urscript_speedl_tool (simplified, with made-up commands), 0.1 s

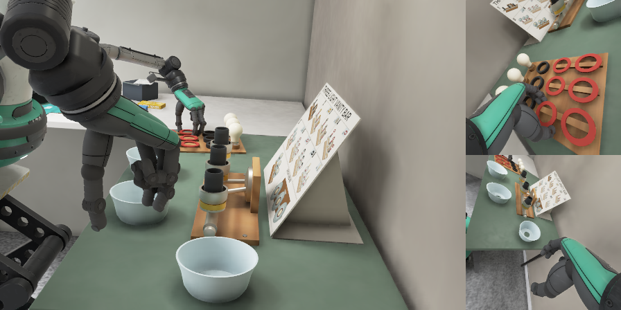R -101 225 506, 1 100 -1, 61 1 80, 62, tips 14 8 124, 23 85 125, 6 85 126, -10 40 66, -22 39 60. L -122 435 1614, 0 100 0, -80 0 60, 54, tips 15 -12 125, 24 -79 126, 7 -83 125, -10 -40 66, -21 -39 59. Base. Camera 457, 2 30 95, 100 -6 0

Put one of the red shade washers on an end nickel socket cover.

right: speedl(in_tool([0.000, 0.000, 0.000, 0.00, 0.00, 0.00]), a=5)
right: rq_move(91)
right: set_thumb([0.000, 0.000, 0.000])
right: set_index([0.000, 0.000, 0.000])
right: set_middle([0.000, 0.000, 0.000])
right: set_ring([0.000, 0.000, 0.000])
right: set_little([0.000, 0.000, 0.000])
left: speedl(in_tool([0.000, 0.000, 0.000, 0.00, 0.00, 0.00]), a=5)
left: rq_move(159)
left: set_thumb([0.008, -0.085, -0.010])
left: set_index([-0.004, 0.028, -0.009])
left: set_middle([-0.005, 0.036, -0.010])
left: set_ring([0.001, 0.004, -0.015])
left: set_little([0.000, 0.000, 0.000])
set_base([0.000, 0.000, 0.00])
